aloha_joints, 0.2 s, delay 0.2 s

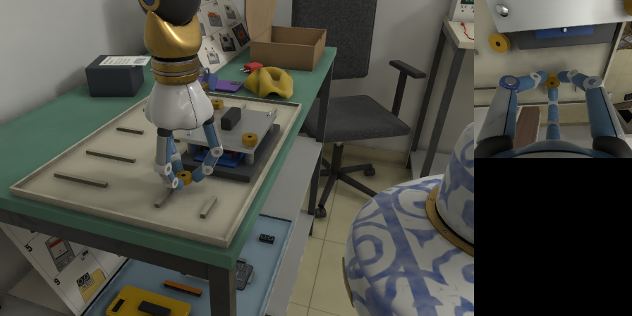R joints 3 26 -16 117 11 37 -157, 448 -115 899, 1 0 -100, -65 76 -1, 21, tips 0 -19 145, 15 8 145, -17 10 145. Torso joints 536. Base. Camera 326 355 1208, 8 -86 -51, -100 -9 -1
[0.057, 0.455, -0.276, 2.048, 0.200, 0.654, -2.747, 0.15, 0.000, -0.019, 0.145, 0.015, 0.008, 0.145, -0.017, 0.010, 0.145, 0.536, 0.000, 0.000, 0.000]

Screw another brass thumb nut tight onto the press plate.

[0.143, 0.318, -0.362, 2.066, 0.150, 0.775, -2.723, 0.04, 0.000, -0.010, 0.141, 0.005, 0.003, 0.140, -0.006, 0.003, 0.139, 0.536, 0.000, 0.000, 0.000]
